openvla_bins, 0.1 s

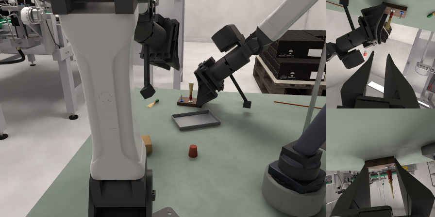R 122 -25 847, -71 51 48, -28 41 -87, 49. L 24 -107 681, 53 13 84, -84 -9 54, 25. Camera 349, -1 -91 -42

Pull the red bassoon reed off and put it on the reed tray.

130 127 126 125 129 126 132 128 128 128 128 128 128 85
